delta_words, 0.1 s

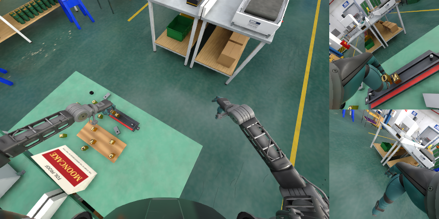R 330 665 263, 0 100 0, 0 0 100, 96, tips 15 -12 123, 21 106 124, 4 106 125, -13 107 122. L -353 696 259, 0 100 -1, -52 -1 -85, 12, tips 15 -27 124, 16 -62 125, 7 -45 62, -10 -43 56. Camera 1565, 0 93 36, 100 0 0

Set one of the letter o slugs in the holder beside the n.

R left 1 tipaway 0 L down 10 tipaway 0 close 12t502482495i502517494m500500500r500500500
